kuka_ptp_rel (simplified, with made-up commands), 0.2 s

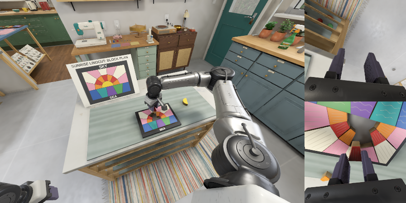R joints 86 82 -91 120 87 -86 54, 397 -425 825, 0 0 -100, 27 96 0, 26. L joints 82 34 -85 102 83 -92 47, 520 132 821, 0 1 -100, 35 94 1, 42. Torso joints 253. Base. Head -60 47. Camera 199 -69 1321, 34 -59 -74, -87 -50 0

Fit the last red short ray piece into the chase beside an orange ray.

R: PTP_REL {A1 -0.63, A2 0.20, A3 0.16, A4 1.56, A5 -0.66, A6 0.22, A7 8.45}
R: GRIP(20.2)
